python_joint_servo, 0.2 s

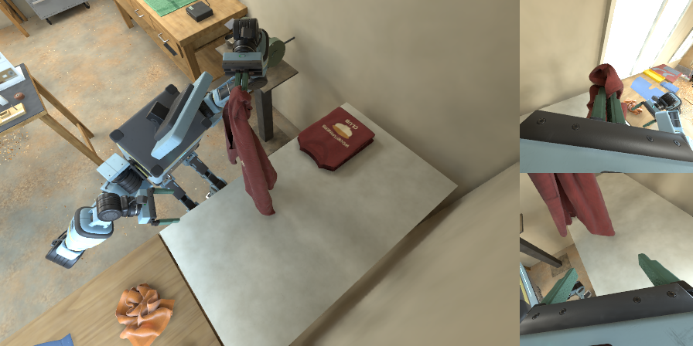R joints 137 77 -58 132 -59 71 -171, 379 -215 343, 42 64 -65, 83 -56 -2, 110. L joints 160 28 -51 65 107 -78 3, 496 114 691, 52 -81 -26, -84 -54 0, 5. Torso joints 334. Base. Camera 897 -256 1215, -34 34 -88, 79 61 -7
right.servo_j([2.391, 1.351, -1.008, 2.299, -1.038, 1.244, -2.980])
right.gripper.move(0.110)
left.servo_j([2.792, 0.495, -0.888, 1.130, 1.871, -1.355, 0.044])
left.gripper.move(0.005)
torso.move(0.334)
base.move(0.000, 0.000, 0.000)

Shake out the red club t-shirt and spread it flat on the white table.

right.servo_j([2.143, 1.295, -0.734, 2.282, -1.059, 1.293, -3.006])
left.servo_j([2.809, 0.450, -0.841, 1.078, 1.811, -1.367, 0.056])
left.gripper.move(0.000)
